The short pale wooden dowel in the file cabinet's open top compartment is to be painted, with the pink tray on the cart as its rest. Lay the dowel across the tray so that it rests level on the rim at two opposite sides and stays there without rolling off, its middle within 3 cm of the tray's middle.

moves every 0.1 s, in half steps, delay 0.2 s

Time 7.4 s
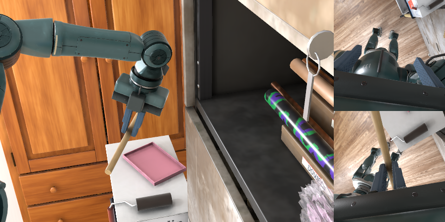C530 R471643469467594508591534477013e421574439 L397576462501600500583500445110e329553465

R517562581505536506500
R520568577506536505500
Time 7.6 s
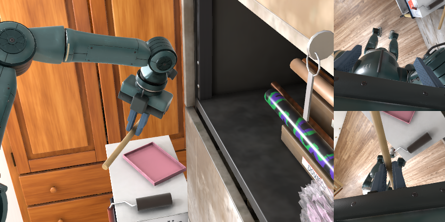C530 R472649479466593514586537464013e425579443 L397576462501600500583500445110e329553465

R520572575506538505500
R520574572506538505500e520564527
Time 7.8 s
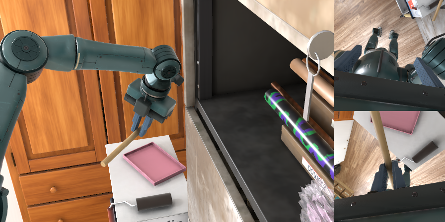C530 R474655488465592519579540453013e428585446 L397576462501600500583500445110e329553465

R520578567508536504500
R518578561508534504500e514562519
